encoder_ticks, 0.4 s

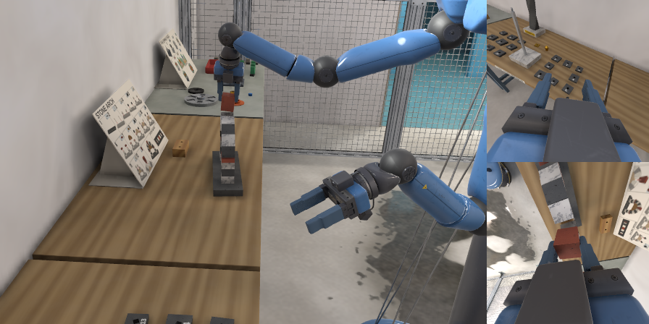R joints 6 60 54 -14 -110 -100, 720 -338 301, 2 -24 -97, 100 -2 3, 44. L joints 22 -8 136 0 -60 0, 511 391 291, 86 35 -37, 38 -93 0, 62. Torso joints 757. Base. Camera 612 1211 796, 3 -90 -43, -100 -5 3
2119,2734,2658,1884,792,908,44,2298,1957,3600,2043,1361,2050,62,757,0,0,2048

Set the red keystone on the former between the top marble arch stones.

2112,2730,2658,1870,800,823,30,2298,1956,3601,2044,1361,2050,62,757,0,0,2048
